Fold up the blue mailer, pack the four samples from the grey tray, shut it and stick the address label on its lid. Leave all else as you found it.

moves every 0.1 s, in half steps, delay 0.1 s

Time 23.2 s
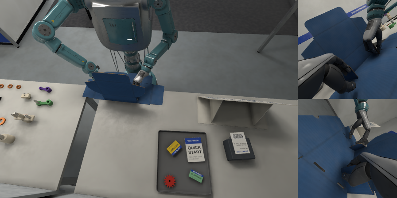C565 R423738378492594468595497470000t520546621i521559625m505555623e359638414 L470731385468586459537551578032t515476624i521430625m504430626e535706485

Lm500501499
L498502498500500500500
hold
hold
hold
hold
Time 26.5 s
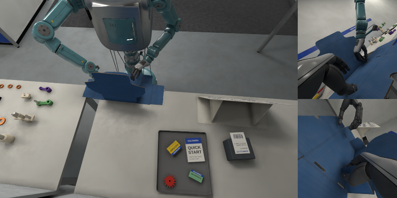C565 R423738378493594468595497470000t519546621i521559625m505555623e358639414 L466730409456573448542568560046t515484624i521423625m504423625e543698501

L489512593474520513500
L490540561478518511500
L489562521483516510500
L480550469
L470516439
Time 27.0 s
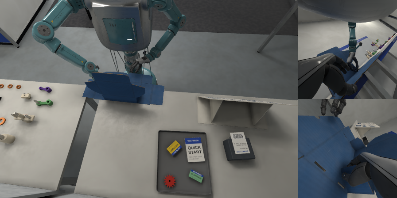C565 R423738378493594468596497471000t519546621i521559625m505555623e358639414 L464738422442559444543581541047t515484624i521422625m504423625e547695503

L475476446510496499500
L488448468519490496500
L496436473525486497500t500498500
L495438463527486498500t500496500
L493446451529486498500t500495500
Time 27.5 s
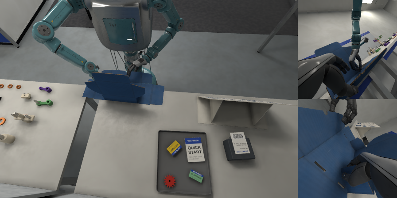C565 R423738378493594468596497470000t519546621i521559625m505555623e358639414 L460730411447567448540574554051t515488624i521422625m504423625e544699499

L494456443529486498500t500494500
L493468434528486500500t500491500
L491480430528488500500t500489499
L493492430524490499500t500488499
L492504436522490501500t500487499
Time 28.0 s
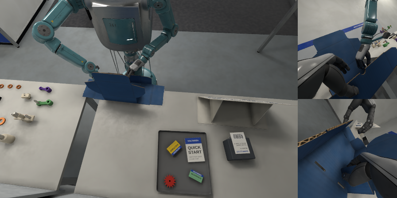C565 R423738378493594468595497470000t519546621i521559625m505555623e358639414 L458722396453580463533555577051t515489625i521422625m504423625e532707488

L495512447518492502500t500488499
L496514457514494502500t500488499
L498512473508496501500
L503506490
L528496516494496501500t499494499
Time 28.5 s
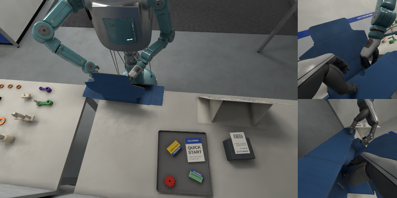C565 R423738378493594468595497470000t519547621i521559625m505555623e358639414 L457723388453583469528547584044t516481624i521422625m504423625e528709481

L557490540486494502500
L575494559481490506500t498499500
L580500563481486507500t498502500i500499500m500498500
L570508564485488508500t498507500i500496500m500496500
L556512562489490507500t498508500
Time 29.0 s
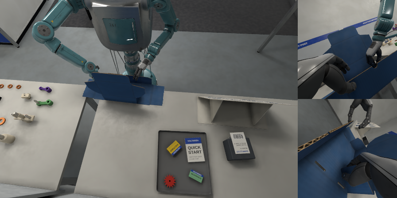C565 R423738378493594468595497470000t519547621i521559625m505555623e358639414 L475721402452575454518560578044t515479624i521421625m504421625e540699504

L548516561493492505500t500508500
L549518559493492505500
L559532554493490505500
L568552548494488503500
L556572518494488503500
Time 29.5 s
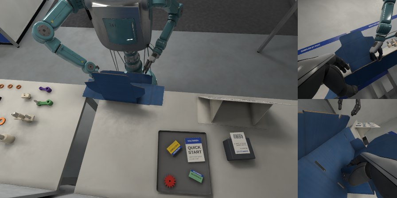C565 R423738378493594468595497470000t519547621i521559625m505555623e357639414 L490728417453569445508566575054t515487624i521418625m504419625e545685520

L534580488494488501500
L511554481496492501500
hold
hold
hold
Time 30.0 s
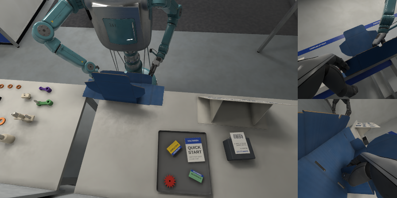C565 R423738378493594468595497470000t519547621i521559625m505555623e358639414 L494738416455566440503568573054t515487624i521418625m504419625e542688518

L501502496
L499502492t500503500i500498500m500498500
L496496473504502499500
L492490453506504497500
L491482446509504495500
L487476450511504495500
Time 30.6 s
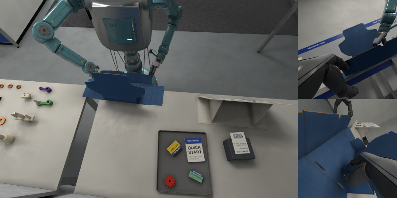C565 R423738378493594468595497470000t519546621i521559625m505555623e358639414 L494737410455569443505566575058t515490624i521417625m504417625e544691513

L480472453515504496500t501500501m501499501
L471472458515506494500m501498501
L460474464511504495500m500499500
L455478472509504495500t500502500i500496500m500498500
L462486481506508489500t500503500i500494500m500498500
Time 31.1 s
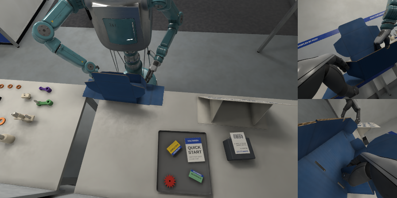C565 R423738378493594468595497470000t519547621i521559625m505555623e358639414 L487730400456576452510557581058t515490625i521418625m504416625e542697505

L471492490505514480500i500493500m500498500
L476496495505516476500
L474496497503514476500t500497500i501502500m500503500
L464498501500508482500m500502500
L453500504498500486500t500492500i500506500m500503500
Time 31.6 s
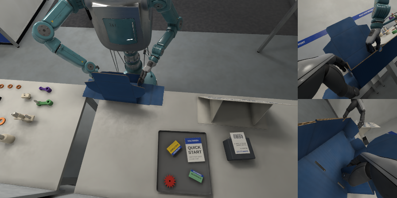C565 R423738378493594468595497470000t519546621i521559625m505555623e358639414 L480728399466585459529551581062t515491625i521414625m504415626e541701499

L453502506496496487500t500490499i500507500m500503499
L459502507495496489500t500493499i500505500
L469504508497496494500t500492499i500507499m500505499
L479504505497498495500t501493500i500506500m500505500
L483504504t501494500
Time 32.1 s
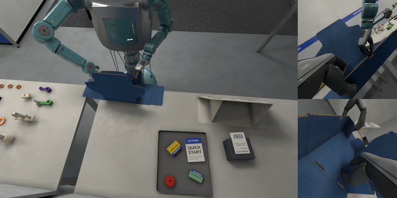C565 R423738378493594468595497470000t519547621i521559625m505555623e358639414 L470729401475586456531551580045t515481624i521423625m504420625e526704504

L485504504496498497500t501492499i500505500m500505500
L483506506497496495500t500492499i500505500m500506500
L481508509495496495500t500492499i500505499
L483506508495498495500t500493499i500505499m500505500
L487504506494498497500t501494499i500505499m500504500
